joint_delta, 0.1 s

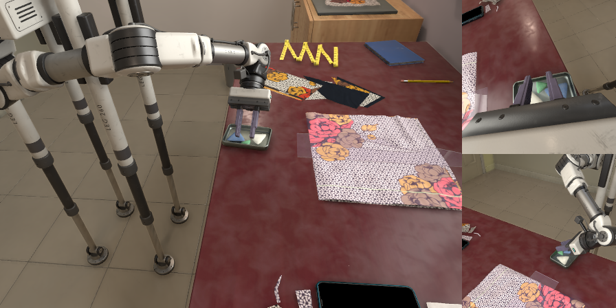R joints -87 104 -120 69 92 -113 -29, 129 557 42, 76 -5 -64, -7 -100 -1, 29. Torso joints 509. Camera 779 652 531, -74 -16 -65, -17 98 -5

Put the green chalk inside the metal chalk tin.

R504533506508519485488540
